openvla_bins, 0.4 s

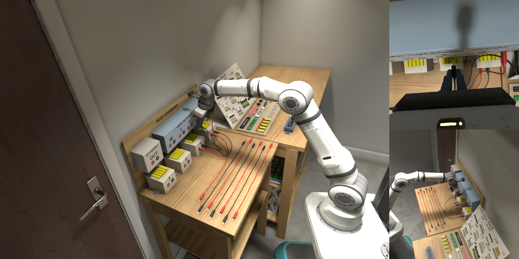R 24 -24 1208, -18 71 68, 51 -53 68, 9. Base. Camera 821, -12 -83 -55

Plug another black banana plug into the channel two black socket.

125 127 130 128 128 128 1 128 128 128
